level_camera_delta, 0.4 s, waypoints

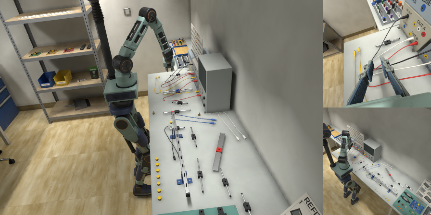R -18 851 1901, 0 77 64, 100 -1 1, 26. Base. Camera 994, -6 55 84, 99 10 0

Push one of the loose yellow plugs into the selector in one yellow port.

R499499501500501501500 B476536499
